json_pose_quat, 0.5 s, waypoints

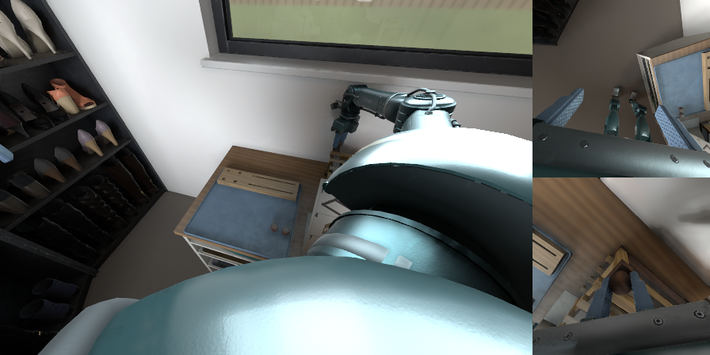R 352 -715 207, 0 0 -100, -9 -100 0, 28. L 526 170 495, 0 0 -100, 0 -100 0, 110. Base. Head -42 47. Camera 88 -53 672, 51 -46 -73, -67 -74 0
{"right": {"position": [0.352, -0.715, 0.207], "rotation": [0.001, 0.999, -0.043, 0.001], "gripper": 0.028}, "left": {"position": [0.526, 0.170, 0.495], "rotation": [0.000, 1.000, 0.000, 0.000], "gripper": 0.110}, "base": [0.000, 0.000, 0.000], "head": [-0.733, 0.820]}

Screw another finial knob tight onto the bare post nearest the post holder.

{"right": {"position": [0.352, -0.715, 0.206], "rotation": [0.001, 0.806, -0.593, 0.000], "gripper": 0.000}, "left": {"position": [0.526, 0.169, 0.496]}}
